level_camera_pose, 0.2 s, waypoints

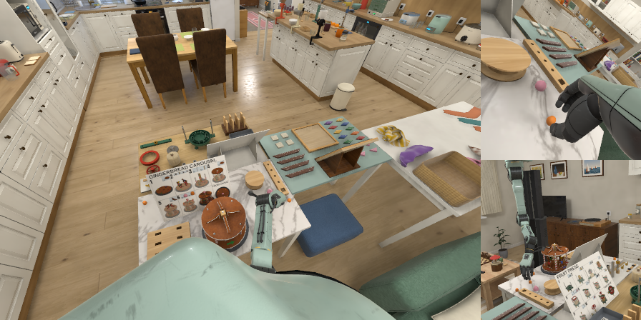R 186 984 487, 0 100 0, 72 0 70, 37, tips 19 28 149, 31 85 150, 8 84 150, -13 48 79. Base. Head 54 50. Camera 1038, 0 77 64, 100 0 0
R546746372500600500572500570037t500500500i500500500m500500500r500500500 B500500500 E500500

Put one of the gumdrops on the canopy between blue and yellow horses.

R547751372i500499500m500499500r500501499
